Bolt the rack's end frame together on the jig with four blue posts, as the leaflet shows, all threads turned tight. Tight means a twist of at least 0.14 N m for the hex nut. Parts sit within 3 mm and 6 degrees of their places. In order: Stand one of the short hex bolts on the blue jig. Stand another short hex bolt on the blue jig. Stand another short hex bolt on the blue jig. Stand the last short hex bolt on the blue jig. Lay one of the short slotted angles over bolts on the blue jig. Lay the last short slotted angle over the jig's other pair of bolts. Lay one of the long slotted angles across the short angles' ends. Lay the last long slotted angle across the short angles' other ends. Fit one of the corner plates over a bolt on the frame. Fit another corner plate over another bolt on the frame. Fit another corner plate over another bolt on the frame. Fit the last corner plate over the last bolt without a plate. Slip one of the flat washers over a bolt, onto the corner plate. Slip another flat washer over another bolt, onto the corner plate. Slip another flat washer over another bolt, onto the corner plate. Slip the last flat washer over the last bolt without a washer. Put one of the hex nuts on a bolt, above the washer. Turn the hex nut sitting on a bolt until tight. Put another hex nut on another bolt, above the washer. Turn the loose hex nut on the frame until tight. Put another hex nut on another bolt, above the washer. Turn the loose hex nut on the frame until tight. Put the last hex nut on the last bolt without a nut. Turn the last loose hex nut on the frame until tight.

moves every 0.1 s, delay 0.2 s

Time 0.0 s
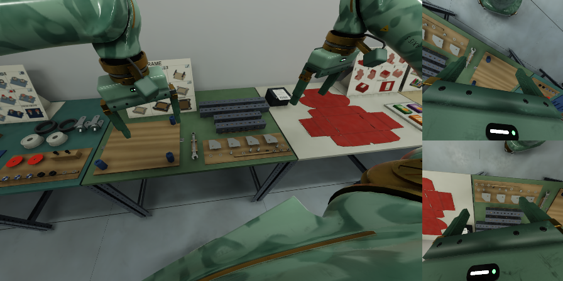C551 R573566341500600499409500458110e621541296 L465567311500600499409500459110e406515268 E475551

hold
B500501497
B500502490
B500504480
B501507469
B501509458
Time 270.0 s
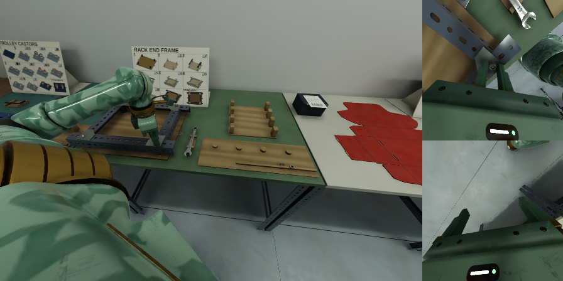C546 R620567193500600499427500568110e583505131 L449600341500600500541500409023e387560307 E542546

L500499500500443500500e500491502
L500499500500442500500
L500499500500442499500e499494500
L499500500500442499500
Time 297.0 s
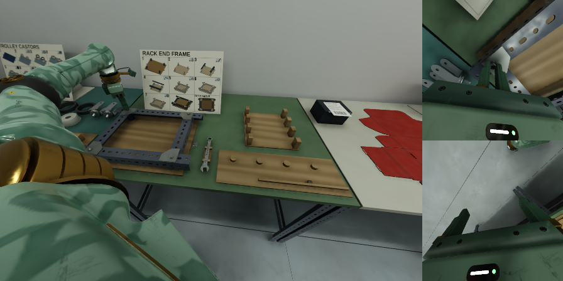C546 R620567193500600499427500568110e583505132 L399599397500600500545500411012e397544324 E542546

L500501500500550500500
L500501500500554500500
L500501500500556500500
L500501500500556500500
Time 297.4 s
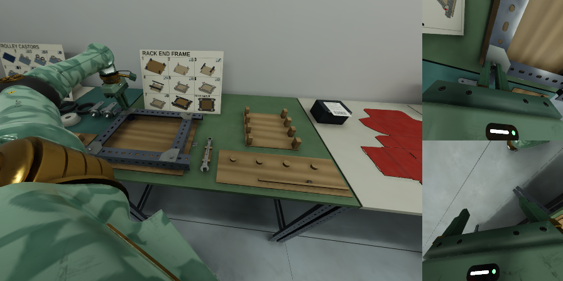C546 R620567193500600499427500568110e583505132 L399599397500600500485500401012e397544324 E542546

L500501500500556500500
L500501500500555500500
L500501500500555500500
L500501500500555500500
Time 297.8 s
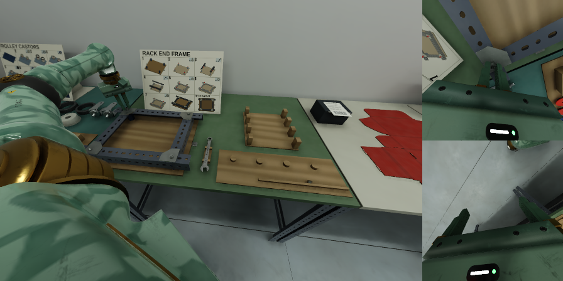C546 R620567193500600499427500568110e583505131 L399599397500600500418500442012e397544324 E542546

L500501500500555500500
L500501500500555500500
L501501500500555500500
L501501500500556500500
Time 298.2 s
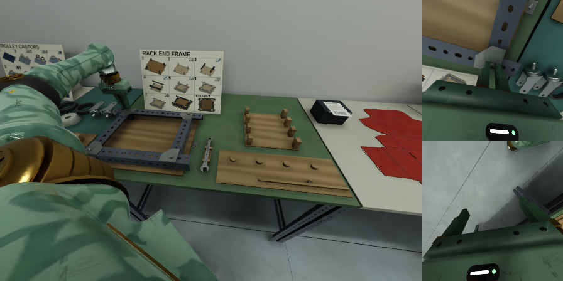C546 R620567193500600499427500568110e583505132 L399599397500600500401500517012e397544324 E542546

L501501500500556500500
L500501500501555500500
L500501500501555500500
L500501500500556500500
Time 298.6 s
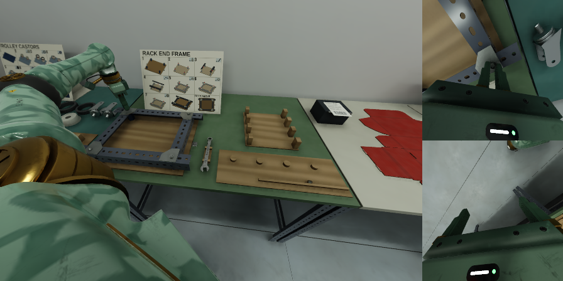C546 R620567193500600499427500568110e583505132 L399599397500600500443500582012e398544324 E542546

L501501500500556500500
L501501500500555500500
L500501500500555500500e500502499
L500501499500556500500
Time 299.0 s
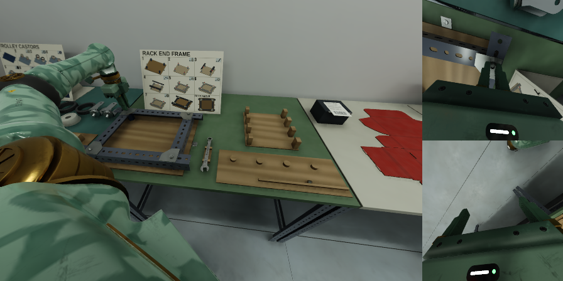C546 R620567193500600499427500568110e583505131 L399599397500600500519500598012e397543324 E542546

L500501499501555500500
L500501500501555500500
L500501500500556500500
L500501500500555500500
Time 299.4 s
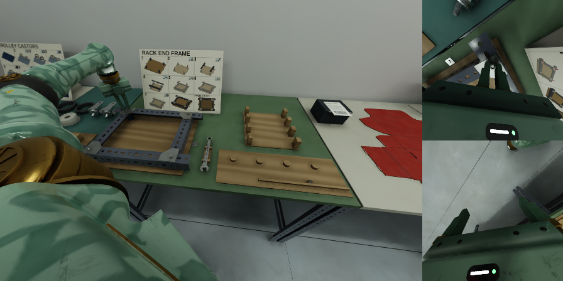C546 R619566193500600499427500568110e582505131 L399598396500600500583500555012e397543323 E542546

L500501500500552500500
L500501500500533500500
L500501500500513500500
hold
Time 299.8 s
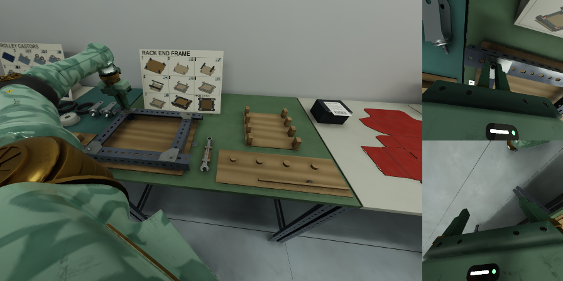C546 R619566193500600499427500568110e582505131 L399598396500600500599500484012e397543324 E542546

hold
L500502500500489500511
L500502500500475500500
L500502500500459500500
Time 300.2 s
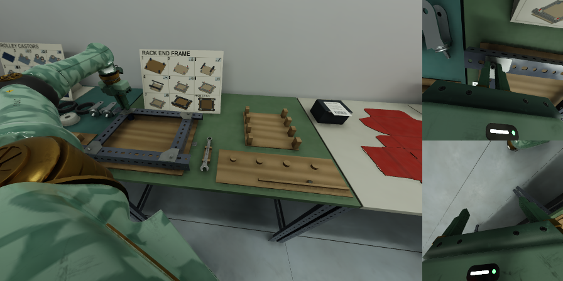C546 R619566193500600499427500568110e582505131 L399598396500600500598500480012e397543324 E542546

L500500500500448499500
L500499500500443499500
L500499500500442500500
L500500500500442500500
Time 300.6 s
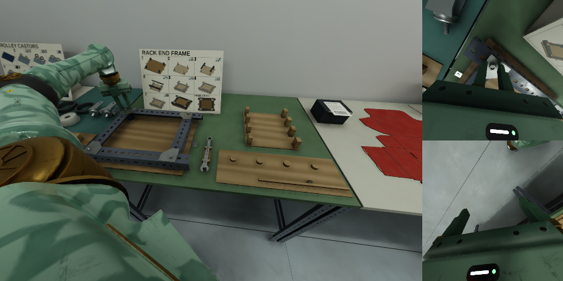C546 R619566193500600499427500568110e582505131 L399599396500600500591500541023e397543323 E542546

L500500499500443500500
L500499500500443499500
L500499500499442500500
L500500500499442500500
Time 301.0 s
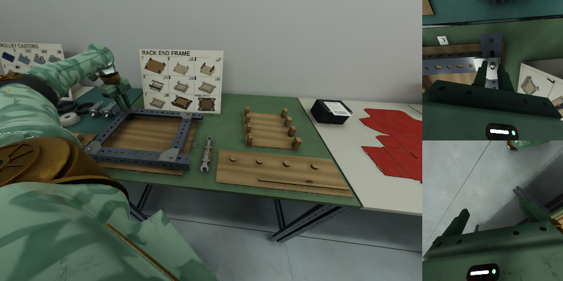C546 R619566193500600499427500568110e582505131 L399599396500600500531500595023e397543323 E542546

L500500499500442500500
L500499499500442500500
L500499500500442499500
L500500500500443499500
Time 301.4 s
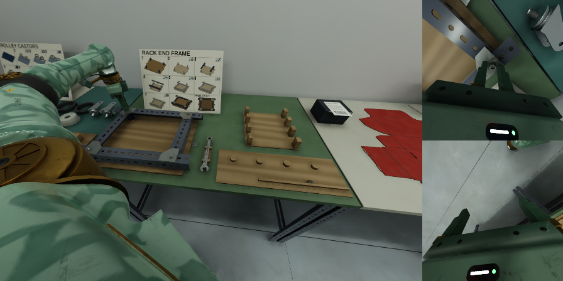C546 R619566193500600499427500568110e582505131 L399599396500600500450500586023e397543323 E542546

L500500500500442500500
L500499500500442500500
L500499499500442500500
L499500499500442499500
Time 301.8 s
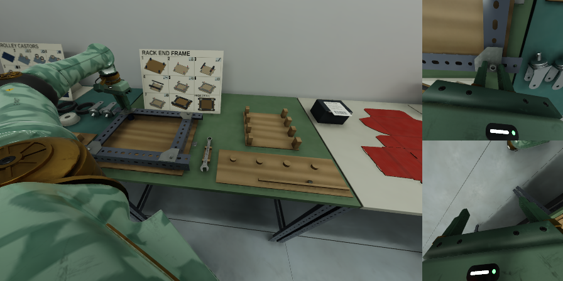C546 R619566193500600499427500568110e582505131 L399599396500600500402500521023e397543323 E542546

L499500500500442499500
L500500500500442499500
L501499500499443500500
L500499499499442500500
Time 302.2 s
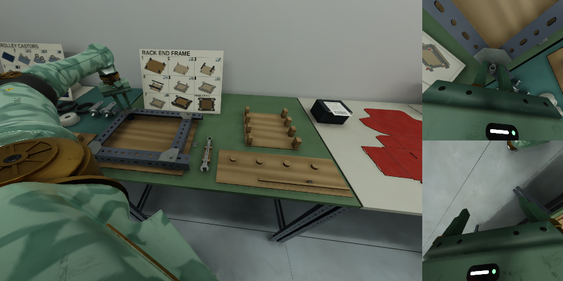C546 R619566193500600499427500568110e582505131 L399599396500600500419500441023e397542323 E542546

L500500499500442500500
L500500500501442500500
L500499500500446500500
L499499500500466500500
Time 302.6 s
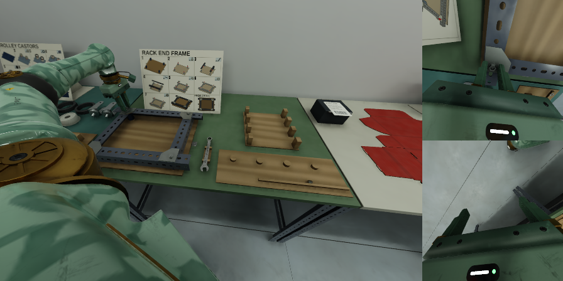C546 R619566193500600499427500568110e582505131 L399599396500600500490500401023e397542324 E542546

L500500500500487500500
hold
hold
L500499499500512500486
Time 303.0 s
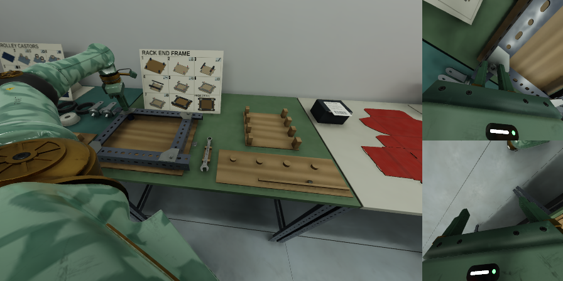C546 R619566193500600499427500568110e582505131 L399599396500600500531500405023e397542324 E542546

L500499499500525500500
L499500500500540500500
L499500500500551500500
L499500500500556500500
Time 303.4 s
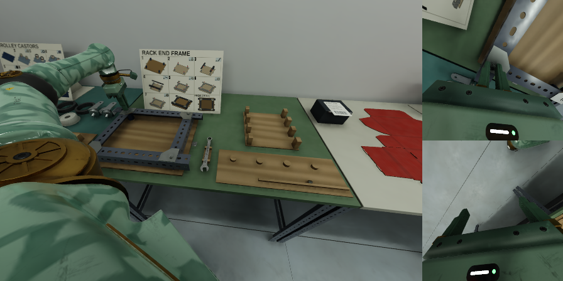C546 R619566193500600499427500568110e582505131 L399599396500600500507500400012e397542324 E542546

L500500500500557500500
L500500500500557500500
L500500500501557500500
L500500500501558500500
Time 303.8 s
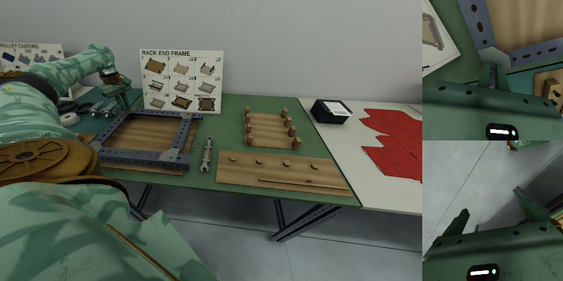C546 R619566193500600499427500568110e582505131 L399599396500600499433500426012e397542324 E542546

L500500501500558500500
L500500501500557500500
L500500501500557500500
L501500501501557500500
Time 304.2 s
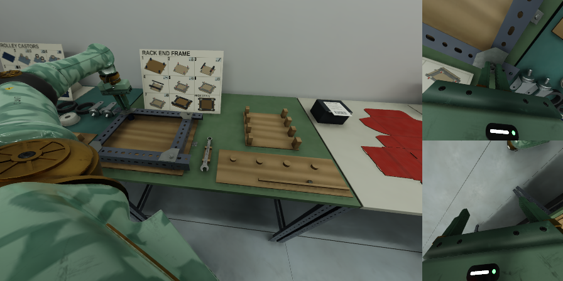C546 R619566193500600499427500568110e582505131 L399599396500600499400500500012e397542324 E542546

L501500501501558500500
L501500500500558500500
L501500500500558500500
L501500500500557500500
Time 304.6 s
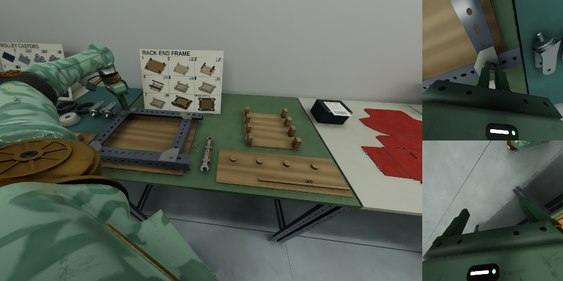C546 R619566193500600499427500568110e583505131 L399599396500600500433500574012e397542324 E542546

L501500500500557500500
L501500500500557500500
L501500500500558499500
L501500500500558499500
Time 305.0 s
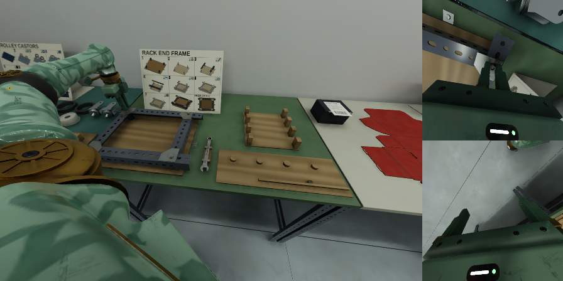C546 R619566193500600499427500568110e583505131 L399600396500600499509501600012e397542324 E542546

L501500500500557500500
L501500499501558500500
L501500499501557500500
L501500499500557500500
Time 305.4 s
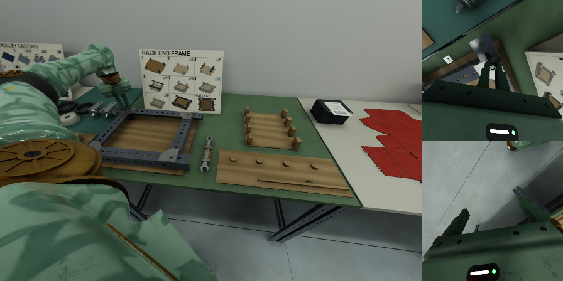C546 R619566193500600499427500568110e582505131 L399600396500600499580500561012e397542324 E542546

L501500499499554500500
L501500499500535500500
hold
L500500499500502499500
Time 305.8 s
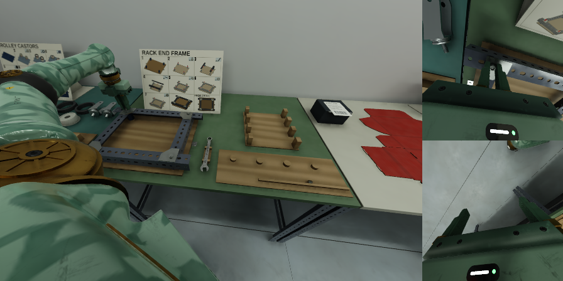C546 R619566193500600499427500568110e582505131 L399600396500600500599500487012e397542324 E542546

hold
hold
L500500499500488500511
L500499499499474500500
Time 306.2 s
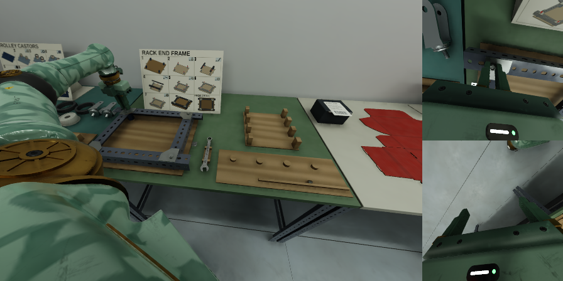C546 R619566193500600499427500568110e582505131 L399600396501600500598499482012e397542323 E542546

L500499499499459500500
L500499500500449500500
L500500500500443500500
L500500499500442500500
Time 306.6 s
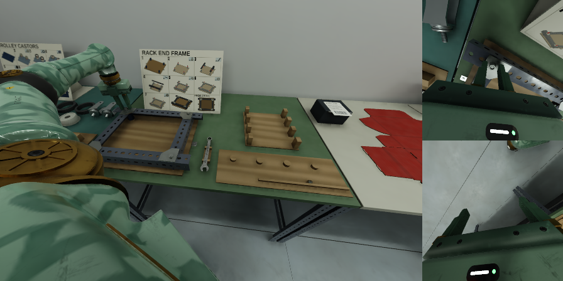C546 R619566193500600499427500568110e582505131 L399599396500600500597500525023e397542324 E542546

L500500500500443500500
L500499500500443500500
L500499500500442499500
L500499499500442499500
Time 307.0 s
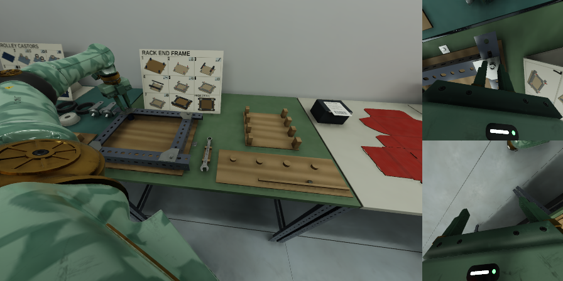C546 R619566193500600499427500568110e582505131 L399600396500600500547500588023e397541324 E542546

L499500499500442500500
L499500500499442500500
L500499500499442500500
L500500500500442500500
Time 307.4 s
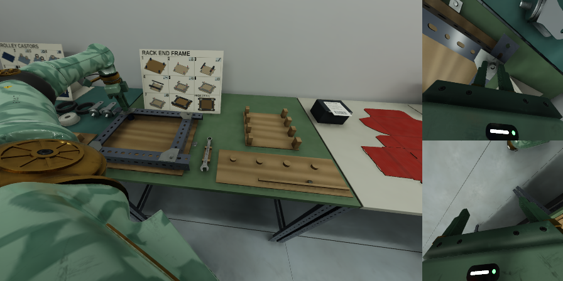C546 R619566193500600499427500568110e582505131 L399600396500600500466500594023e397541323 E542546

L500500499500442500500
L500499499500442499500
L500499500500443499500
L500499500500442500500
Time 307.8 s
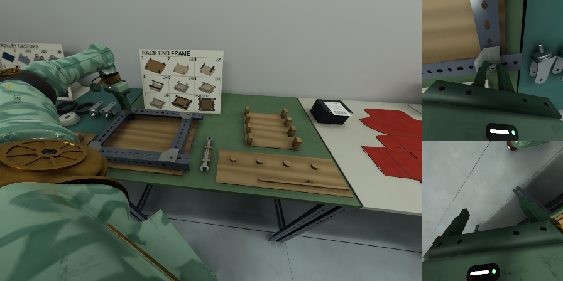C546 R619566193500600499427500568110e582505131 L399600396500600500407500537023e397541324 E542546

L500500500500442500500
L500500499500442500500
L500499500500442499500
L500499500500442499500
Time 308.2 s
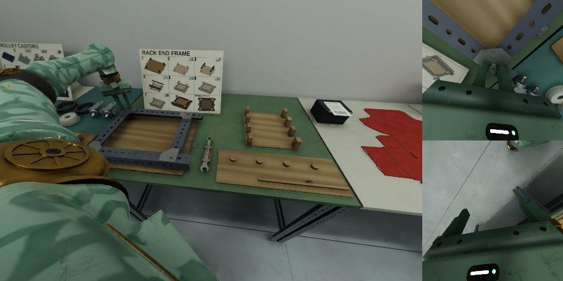C546 R619566193500600499427500568110e582505131 L399600396500600500410500456023e397541324 E542546

L500500500500442499500
L500500499500442500500
L500499499500442500500
L500499500500446500500
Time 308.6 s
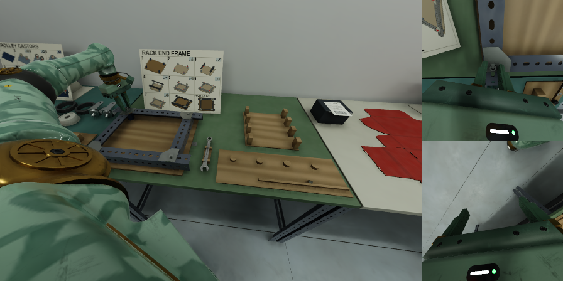C546 R619566193500600499427500568110e582505131 L399600396501600500473500404023e397541324 E542546

L500500500500466499500
L500500500500487500500
L499499500500498500500
hold
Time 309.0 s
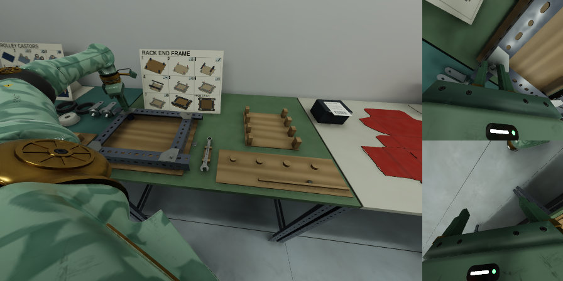C546 R619566193500600499427500568110e582505131 L399600396501600500534499406023e397540324 E542546

L500500500
hold
hold
L500499499500511500486
L500499499500525500500
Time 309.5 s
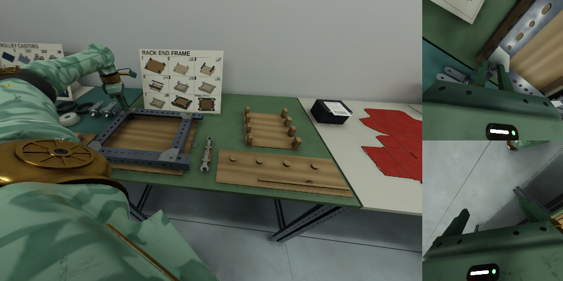C546 R619566193500600499427500568110e582505131 L399600396501600500534500406023e397540324 E542546

L500500500500540500500
L500500500500551500500
L500500500500557500500
L500500500500557500500
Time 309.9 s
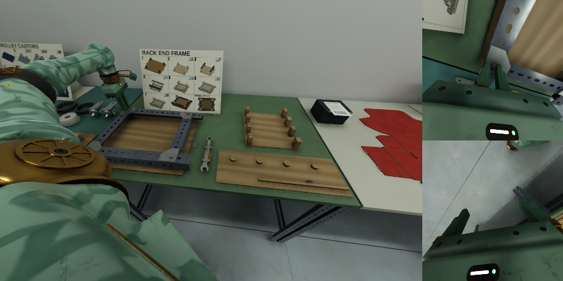C546 R619566193500600499427500568110e582505131 L399600396501600499492499400012e397540324 E542546

L500500500501557500500
L500500500501558500500
L500500500500558500500
L500500500500557500500
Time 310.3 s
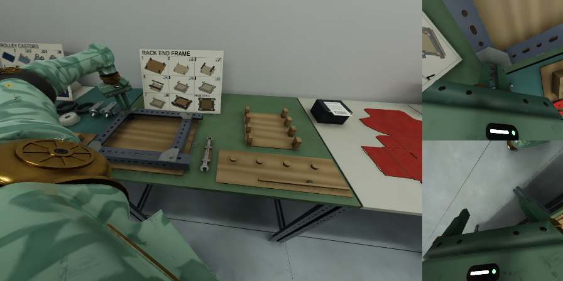C546 R619566193500600499427500568110e582505131 L399600396501600500421500438012e397540324 E542546

L500500501501557500500
L500500501501558500500
L500500501500558500500
L501500500500557500500
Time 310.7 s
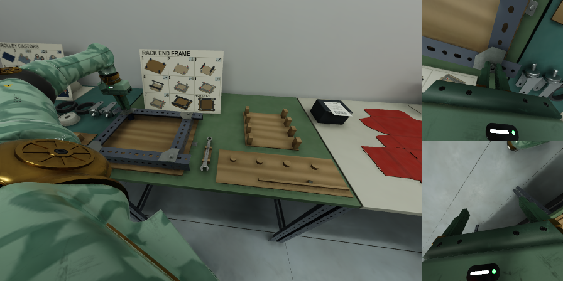C546 R619566193500600499427500568110e582505131 L399600396501600500401501517012e397540324 E542546

L501500500501557500500
L501500500501557500500
L501500500500557500500
L501500500500558500500
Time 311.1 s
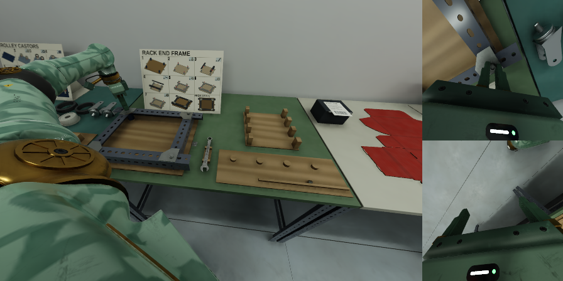C546 R619566193500600499427500568110e583505131 L399600396500600500446500584012e397540324 E542546

L501500500500558500500
L501500500500558500500
L501500500500558500500
L501500500500558499500
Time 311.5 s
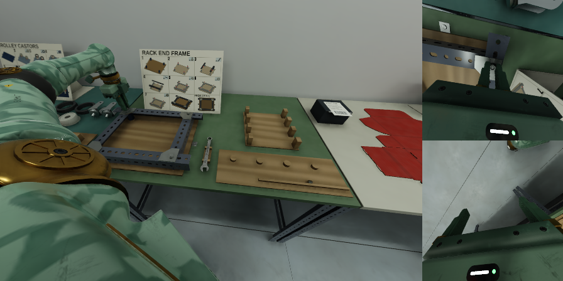C546 R619566193500600499427500568110e583505131 L398600396500600500526501596012e397540324 E542546

L501500499500557499500
L501500499500557500500
L501500499500558500500
L501500499500554500500
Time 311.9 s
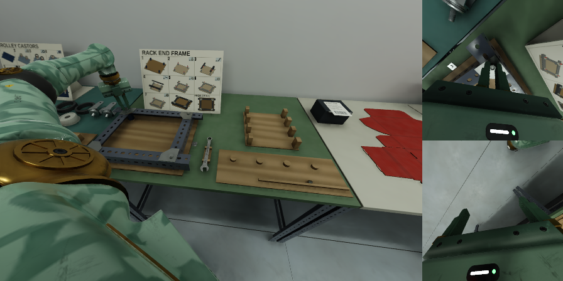C546 R619566193500600499427500568110e583505131 L399600396500600500589500546012e397541324 E542546

L501500499500534499500
L500500499500513499500
hold
L500500499500500500500
